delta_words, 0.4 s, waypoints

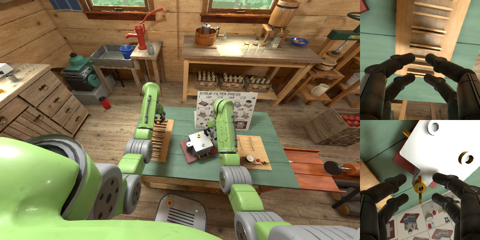R 208 687 394, 1 100 0, -86 1 52, 39, tips 18 -28 147, 18 27 146, -18 27 146, -18 -28 147. L -148 670 500, 0 100 0, -100 0 1, 14, tips 18 15 146, 18 -15 146, -18 -15 147, -18 15 147. Base. Camera 841, 0 80 60, 100 0 0

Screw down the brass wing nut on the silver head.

R left 2 up 3 away 1 tipaway 8 cw 1 tipright 2 open 1t500501500i500500501m500501501r500500500 L right 0t500499500i500499501m500500500r500500499 B500500500
